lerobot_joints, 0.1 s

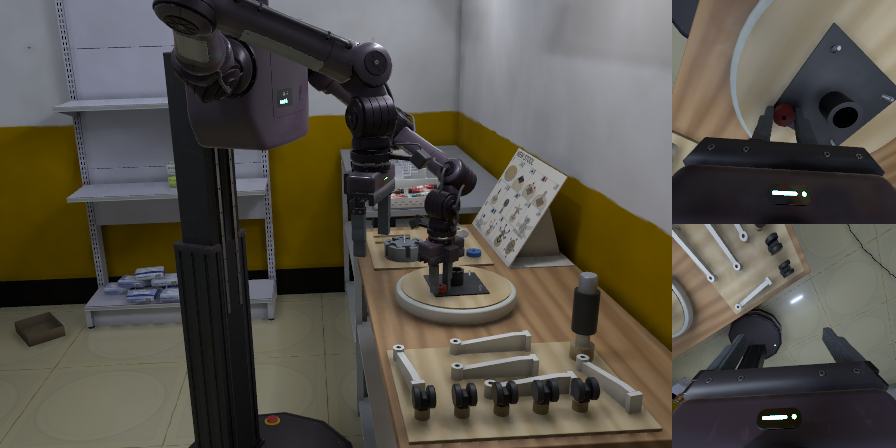R joints -43 126 31 112 -64 17 139, 442 -321 337, 0 0 -100, 0 -100 0, 110. L joints 42 27 -66 74 -73 -39 88, 453 133 65, 0 0 -100, 54 84 0, 29. Torso joints 850. Base. Camera 798 -1302 693, -38 88 -30, 92 39 -3
{"right_j1.pos": -43.4, "right_j2.pos": 126.3, "right_j3.pos": 31.4, "right_j4.pos": 112.0, "right_j5.pos": -63.7, "right_j6.pos": 16.9, "right_j7.pos": 138.7, "right_grip.pos": 100, "left_j1.pos": 41.7, "left_j2.pos": 27.2, "left_j3.pos": -66.0, "left_j4.pos": 73.6, "left_j5.pos": -73.1, "left_j6.pos": -38.6, "left_j7.pos": 88.2, "left_grip.pos": 26, "t1.pos": 849.9, "forward.pos": 0.0, "left.pos": 0.0, "turn_left.pos": 0.0}

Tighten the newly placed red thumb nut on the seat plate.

{"right_j1.pos": -43.6, "right_j2.pos": 126.4, "right_j3.pos": 31.4, "right_j4.pos": 111.9, "right_j5.pos": -63.7, "right_j6.pos": 16.9, "right_j7.pos": 138.7, "right_grip.pos": 100, "left_j1.pos": 43.9, "left_j2.pos": 28.1, "left_j3.pos": -70.1, "left_j4.pos": 74.2, "left_j5.pos": -71.2, "left_j6.pos": -36.0, "left_j7.pos": 78.6, "left_grip.pos": 0, "t1.pos": 850.4, "forward.pos": 0.0, "left.pos": -0.2, "turn_left.pos": 0.0}
